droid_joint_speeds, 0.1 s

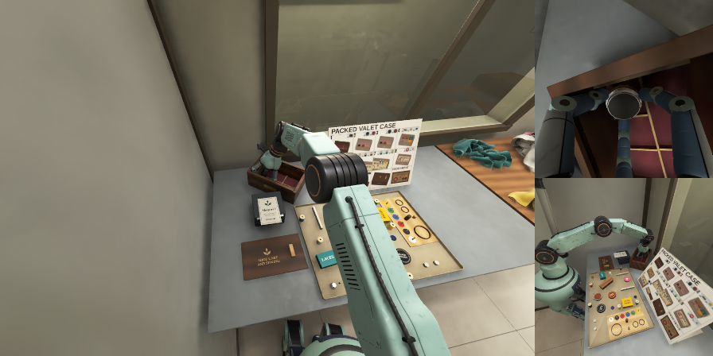R joints -17 58 48 22 67 81, 606 288 38, -11 36 -93, 27 -88 -38, 48, tips 0 -32 146, 28 16 146, -27 16 147. Torso joints 268. Base. Camera 51 217 665, 66 6 -75, 9 -100 0

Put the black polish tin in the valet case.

[0.00, 0.00, 0.00, 0.00, 0.00, 0.00, 0.62, 0.000, -0.014, 0.002, 0.015, 0.012, 0.002, -0.012, 0.002, 0.002, 0.000, 0.000, 0.000, 0.00]
